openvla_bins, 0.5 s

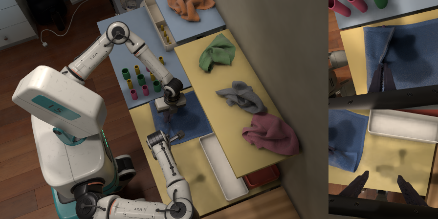R 29 214 1472, 21 41 89, 35 82 -46, 90. L 14 44 1648, -9 52 85, 94 -24 25, 5. Base. Camera 1515, -9 -47 -88

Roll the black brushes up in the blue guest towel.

133 138 121 128 130 128 179 118 121 114 142 177 142 13 128 128 128
